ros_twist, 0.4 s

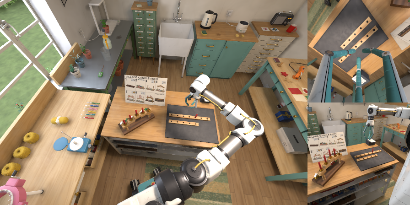R 462 -552 252, 1 1 -100, 97 -25 1, 25, tips 0 -19 199, 16 10 200, -17 10 200. Base. Camera 52 -27 1173, 51 -23 -83, -40 -91 0

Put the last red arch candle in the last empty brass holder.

twist: {linear: {x: -0.058, y: -0.151, z: -0.167}, angular: {x: -0.01, y: 0.01, z: 0.00}}
gripper: {position: 0.025}
thumb: {thumb_x: 0.000, thumb_y: 0.000, thumb_z: 0.000}
index: {index_x: 0.000, index_y: 0.000, index_z: 0.000}
middle: {middle_x: 0.000, middle_y: 0.000, middle_z: 0.000}
cmd_vel: {linear: {x: 0.000, y: 0.000}, angular: {z: 0.000}}
